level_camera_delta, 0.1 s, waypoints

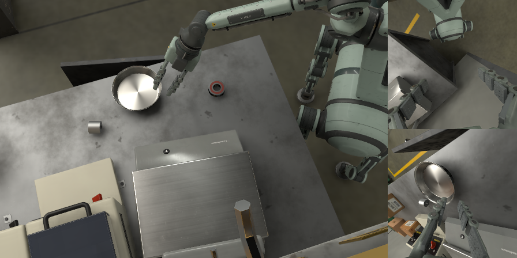R -92 1081 512, -43 86 -28, 89 33 -32, 30. L 513 868 321, 0 100 0, 95 0 -31, 116. Camera 1169, -1 94 33, 100 1 0

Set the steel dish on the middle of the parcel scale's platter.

R495514498500500499500
